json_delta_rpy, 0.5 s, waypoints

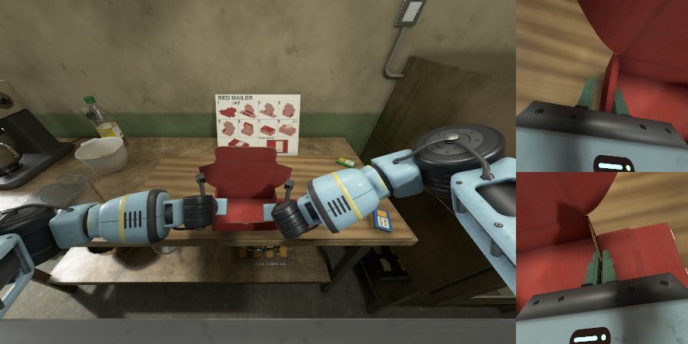R 501 -69 918, 69 4 -72, 4 -100 -1, 5. L 506 156 931, 66 8 -74, 4 -100 -7, 25. Base. Head 0 42. Camera 124 0 1428, 74 0 -67, 0 -100 0

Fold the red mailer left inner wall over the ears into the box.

{"right": {"position": {"x": 0.8, "y": -9.5, "z": -7.3}, "rotation": {"roll": -0.4, "pitch": 0.0, "yaw": -0.5}, "grip": 0.01}, "left": {"position": {"x": 3.1, "y": 9.3, "z": -27.6}, "rotation": {"roll": 1.2, "pitch": -0.8, "yaw": 0.9}, "grip": 0.20}}
